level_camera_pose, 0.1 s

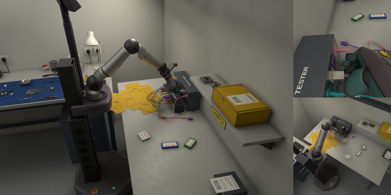R 231 845 1435, 66 75 10, -5 17 -98, 12, tips 12 27 123, 16 66 126, 7 44 65, -10 43 58, -22 42 52. Base. Camera 1819, -2 53 85, 100 4 0
R558711609566575510495517402012t500500500i500500500m500500500r500500500l500500500 B500500500

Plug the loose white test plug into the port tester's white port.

R557709609565575510496517402012t502500501i499501500m500499505r500498505l501498504
